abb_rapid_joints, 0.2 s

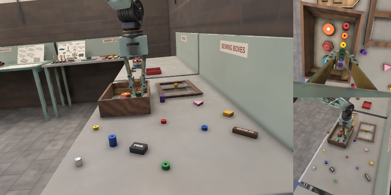R joints 31 46 83 0 51 -30, 797 -455 71, 0 0 -100, -1 -100 0, 23. Torso joints 22. Base. Camera -100 -518 328, 95 3 -31, 0 -100 -9
MoveAbsJ [30.7,46.0,82.8,0.0,51.4,-30.4], vmax, fine, tool0;
g_MoveTo 23.4;
Set_torso [22.3];
Set_base [0.0,0.0,0.0];

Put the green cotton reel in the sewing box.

MoveAbsJ [30.7,46.2,83.1,0.0,50.9,-30.3], vmax, fine, tool0;
g_MoveTo 14.8;
